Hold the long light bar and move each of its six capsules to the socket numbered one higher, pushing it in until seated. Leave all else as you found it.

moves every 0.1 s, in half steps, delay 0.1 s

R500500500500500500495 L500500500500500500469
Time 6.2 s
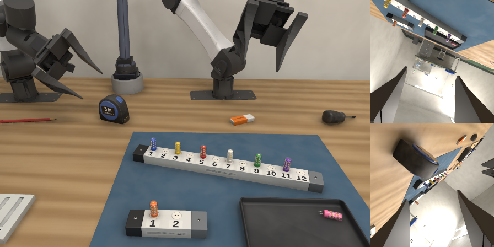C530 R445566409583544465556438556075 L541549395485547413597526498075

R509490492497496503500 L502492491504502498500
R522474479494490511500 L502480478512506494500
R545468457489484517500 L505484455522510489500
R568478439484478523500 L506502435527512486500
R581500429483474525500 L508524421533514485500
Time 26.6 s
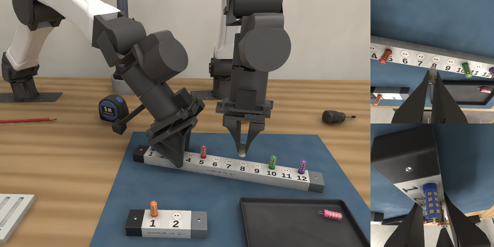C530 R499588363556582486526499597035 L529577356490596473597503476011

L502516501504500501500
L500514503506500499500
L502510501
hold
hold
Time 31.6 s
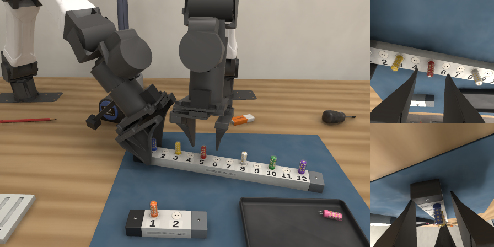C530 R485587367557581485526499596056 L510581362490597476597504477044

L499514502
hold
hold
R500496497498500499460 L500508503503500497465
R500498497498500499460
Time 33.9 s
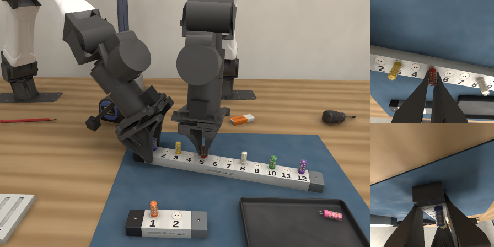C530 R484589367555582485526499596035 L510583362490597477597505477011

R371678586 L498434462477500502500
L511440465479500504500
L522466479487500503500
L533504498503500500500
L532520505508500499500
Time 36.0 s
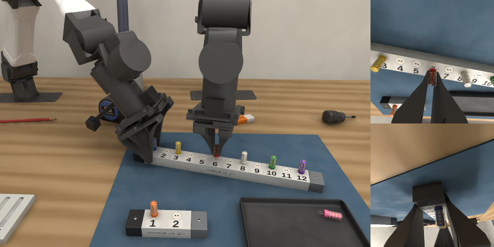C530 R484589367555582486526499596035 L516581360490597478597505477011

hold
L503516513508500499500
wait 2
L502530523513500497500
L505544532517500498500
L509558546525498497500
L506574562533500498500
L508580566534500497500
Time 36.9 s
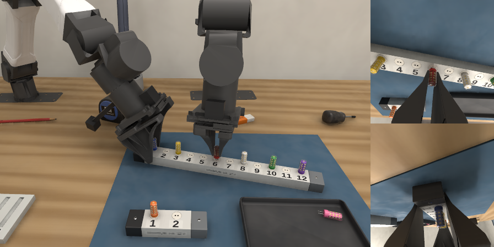C530 R484589367555582486526499596035 L517582361490597478597505477011

R375674584542504563500 L508578566
R388654577538504554500 L506556549525500497500
R405630562533504548500 L507534529514498499500
R430604548527502537500 L502512510503500500500
R452572528518502525500 L499494494494500501500
R479538514508502512500 L501496496
R499510502502500501500 L503502500497498500500
R498504496500500500500 L502504501
R501504498 L504504501500498500500
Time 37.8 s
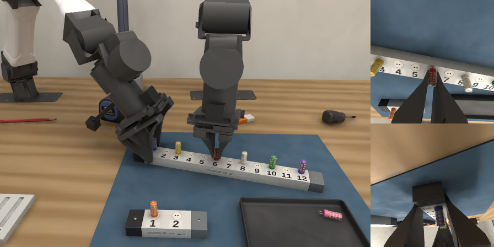C530 R485588367557581485526499596035 L516583360490597477597505477011

L502504501500500500500
hold
R501504498500500500521 L502504501500500500533
hold
hold
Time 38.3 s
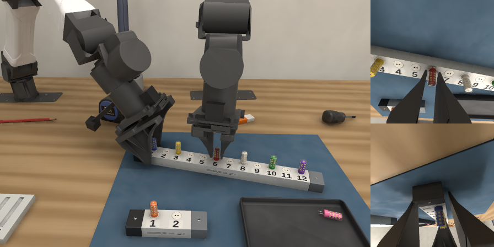C530 R485588367557581485526499597056 L516583360490597477597505477040

hold
R498504499 L502498501
R496498499500500497500 L500476503
R493494502499500494500 L496450507
R483488505498500493500 L473434511
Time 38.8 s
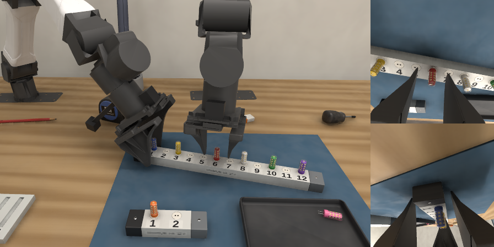C530 R484588367558580485526499596056 L516580362490597478597505477044

R477484507498500490500 L444436519
R475482505497500487500 L419472524498500499500
R477484502496500486500 L413510525
R485492503494500488500 L436540515501500498500
R493500502496498489500 L467554506
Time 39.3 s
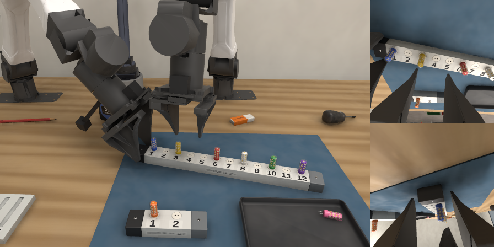C530 R479586368565574483527499596056 L500576366490597477597505477044

R499504502496498492500 L486550501
R500504497 L496536502
R500500497498500496500 L498520499
hold
hold
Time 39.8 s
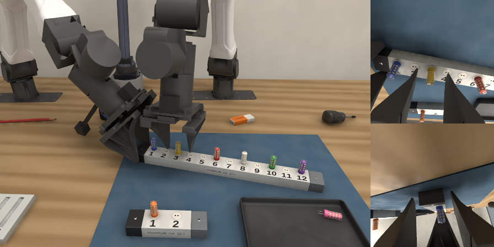C530 R479587368568571482526500597056 L498582366490597477597505477044

R500496500500500500460 L500506503501500498465
R500496500500500500460
R497496497500500500460
R498494496500500497465
L503506500500500497496
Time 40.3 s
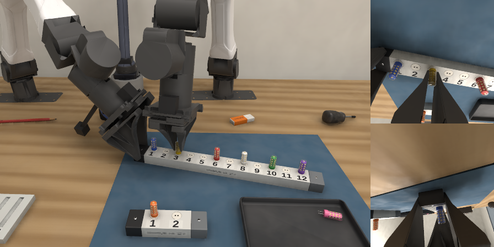C530 R478588369566573482526499597035 L498582366489597477597506477011

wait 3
R483524512506500508500
R467554525513502519500
R447576537521504528500
R428600547528504536500 L503502500
R414620564534504543500 L498486490494500501500
R402634573538504549500 L494468482489500504500
R401638574539504550500 L489450473483500505500
R401636574 L488434467479502506500
L504438470482500506500
L519452477485500506500
L532488490496500502500
L533516498505500497500
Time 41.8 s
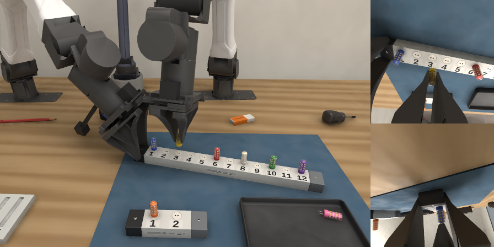C530 R478588369566573483526499597035 L500575364487595473597506477011

L522524505508500496500
L512524507510500498500
L506520508
L503516505
L502510504
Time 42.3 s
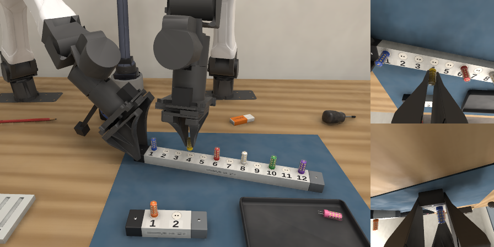C530 R478588369566573483526499597035 L504579364489597477597505477011

L504508501503500500500
hold
hold
hold
L500504500
L501504498
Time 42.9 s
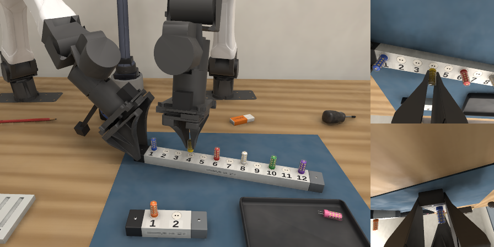C530 R478588369566573483526499597035 L504580364489597478597505477011

L504506498
L502506501503500500500
L500508503
L501510506506500499500
L505514509
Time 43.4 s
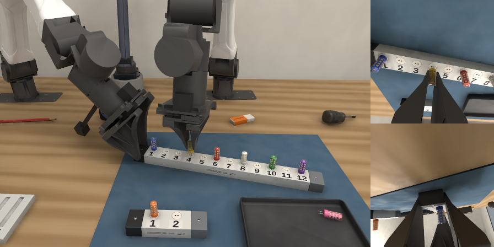C530 R478588369566573483526499597035 L504581364490597478597505477011

L506516512508500499500
L504518514
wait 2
L506530521513500497500
L509544530518500497500
L512558546525500495500
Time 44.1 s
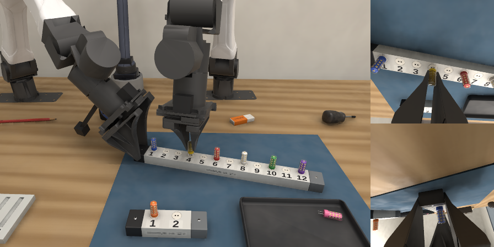C530 R478588369566573483526499597035 L504581364489597479597506477011

L516574559532500492500
L519580565533498491500
R402634573538506549500 L518578564
R415618563533504542500 L515556548525498495500
R428600550528504536500 L507536529514500499500
R448578538523502526500 L502514510503500500500
R465554523515502517500 L499496494496498502500
R483528512508502509500
R497508500502500501500 L500504500499500502500
R497504495 L502504501500500500500
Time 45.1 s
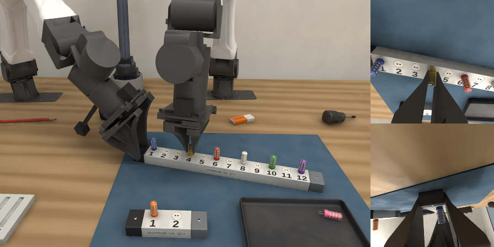C530 R479587368567572482526499597035 L504582364489597479597506477011

R498504499502500501500 L500504500
hold
R498504499500500500500 L503504500
hold
hold
R500504500500500500527 L500504500500500500533
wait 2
R498504496
hold
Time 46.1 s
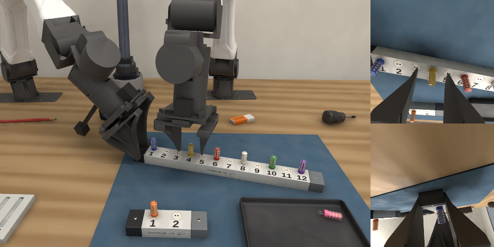C530 R479587368567572483526499597055 L504582364489597479597506477044

hold
hold
R498498499502502501500 L502496501499510502500
R496494499500504503500 L500488503497520500500
R493490499502506504500 L500480503497530500500
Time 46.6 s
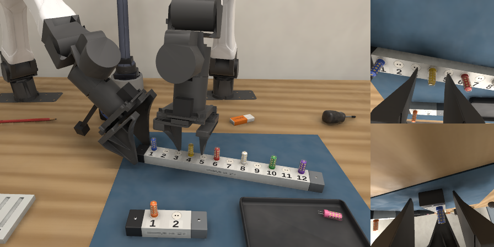C530 R479587369566573483526499596062 L504582364487597479595506471044

R491482498500508503500 L505472504497536500500
R494472498500508503500 L504466501496542502500
R497468497499508502500 L508464496495544503516
R498470499500508503500 L515470491496542502500
R499474502500506503500 L522476489496542502500
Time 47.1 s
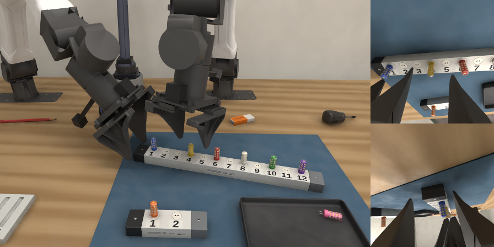C530 R477583369563575480533499595062 L506576365480597483580506441060

R503474503500506503500 L524484489497542503500
R506472502500508503500 L527490489497542503500
R509472502500508503500 L527496489499542502500
R509472502500508503500 L527498489499542502500
R510474500500506503500 L527502489499542502500
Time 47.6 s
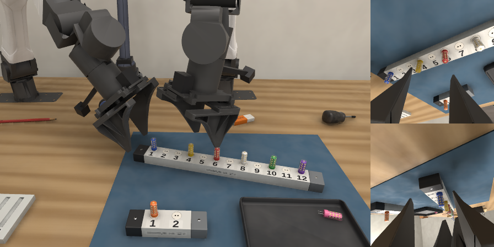C530 R478579369559578477538499592062 L512573362474596489554505416060

R512474502500506503500 L527502489499542502500
R514478501502508504500 L527504489499542502500
R513486503501508506500 L527504489497542503500
R513490503502508507500 L526506490497542503500
R512492504503508505500 L526506490499542502500
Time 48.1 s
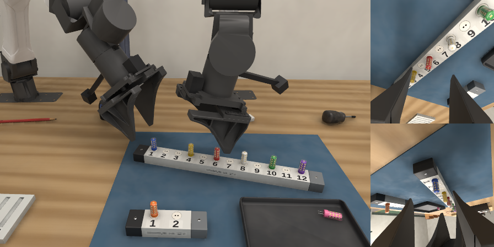C530 R481574370555580474543500590062 L519574359470595497520504402060

R516494503503508505500 L524508489499542502500
R516498503502506504482 L524508489499542502500
R513502500502506504500 L519512492499538502500
R507508501502506504500 L512512494499534502500
R504510498502506504500 L504512498499526502500
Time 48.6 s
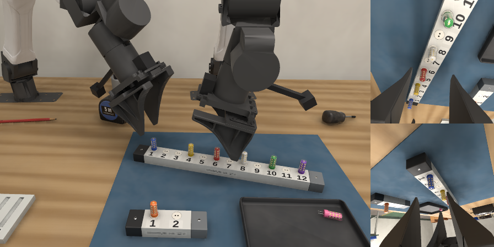C530 R483573370551582473548499588044 L524577357470595506486502401060

L501508498499518502500
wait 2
R502504501
hold
L502508504
R504512498 L502516507
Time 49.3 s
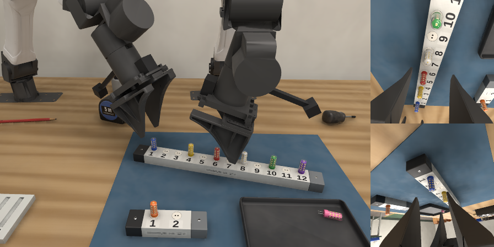C530 R484574370550582472549499587044 L524577357470595507478500402060

R505520497 L504526508503500500500
R510530498 L499538507
R513532497 L499542504
R509534495 L499538504500500500500
R507530498 L497532503
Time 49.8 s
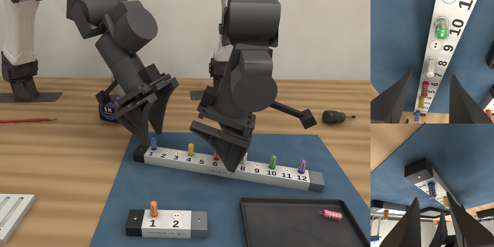C530 R485579368550582472549499587044 L524584358470595508478501402060

R504524498 L497524503
R503516500 L497518500
hold
hold
L497506503
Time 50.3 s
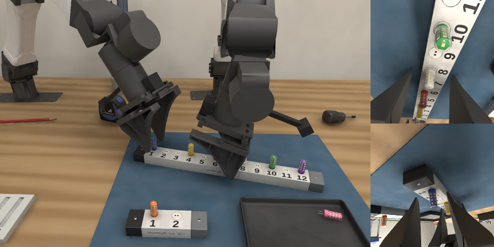C530 R486581368550582472549499587044 L523587358470595507478501402060

R502508501502502501465 L497506503503500500460
L497506503503500500460
L499504502500500500460
R500504500 L499504502500502500490
R500504500499500502496 L497504503503502500490
L499504504503502500490
R500506500500500500504
hold
hold
R502506501499500502500
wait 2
R517466485492500491500 L500538526513500500500
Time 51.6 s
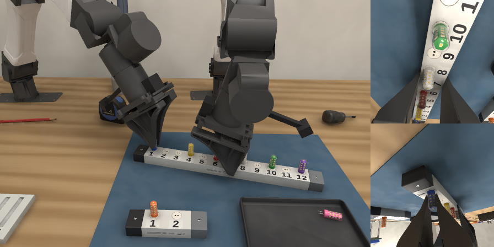C530 R486581368550582473550499587011 L524588358470595507479501402035

R534426474485500480500 L500566544524500499500
R552388468476500470500 L498572550527502499500
R563358461471498463500
R559378463475500467500
R554410472480500474500
R546450478487500484500
